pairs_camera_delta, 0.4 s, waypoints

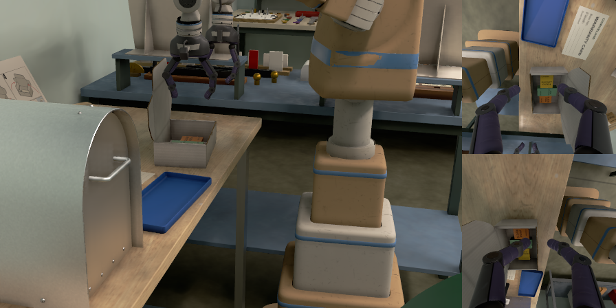R -30 -216 1798, -4 98 20, 99 6 -13, 28, tips 0 -23 146, 0 22 147. L -97 -148 1535, 0 89 46, -100 -3 6, 63, tips 0 40 146, 0 -40 147. Base. Camera 580, 2 -94 -33

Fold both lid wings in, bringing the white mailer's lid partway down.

R: position x=-71 y=-42 z=+1 rotation rx=-0.1 ry=+0.5 rz=+0.3 grip=-1 thumb thumb_x=+0 thumb_y=+0 thumb_z=+0 index index_x=+0 index_y=+0 index_z=+1 | L: position x=-53 y=-26 z=+8 rotation rx=-0.1 ry=-0.7 rz=-0.1 grip=-26 thumb thumb_x=+0 thumb_y=-15 thumb_z=-1 index index_x=+0 index_y=+16 index_z=-1 | base forward=+0 left=+0 turn_left=+0.0
